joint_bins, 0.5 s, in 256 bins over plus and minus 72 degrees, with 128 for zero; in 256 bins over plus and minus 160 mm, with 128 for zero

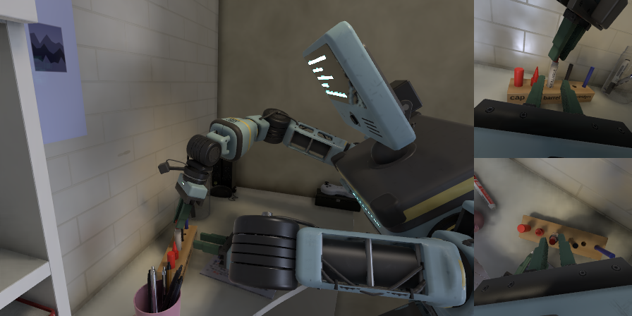R joints 147 19 -109 81 102 -64 29, 645 -55 120, 30 18 -94, 52 -85 0, 20. L joints 132 5 -127 112 -7 -93 -55, 579 -35 78, 97 -23 0, -23 -97 0, 30. Torso joints 257. Base. Camera 438 605 496, 8 -96 -27, -100 -9 3

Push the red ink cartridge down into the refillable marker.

129 128 129 127 129 126 127 46 128 128 128 128 128 128 128 70 128 128 128 128
